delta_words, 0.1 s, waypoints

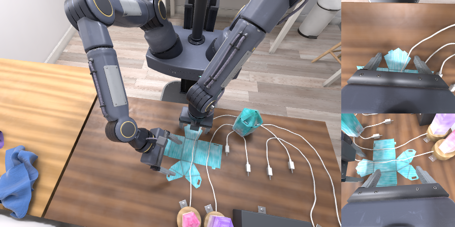R 2 581 143, 65 74 -15, -24 1 -97, 100. L 81 629 273, 0 100 0, 97 0 -24, 92. Base. Camera 642, -2 88 48, 100 2 0

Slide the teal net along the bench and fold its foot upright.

R right 0 L right 0 tipaway 0 close 19 B500500500
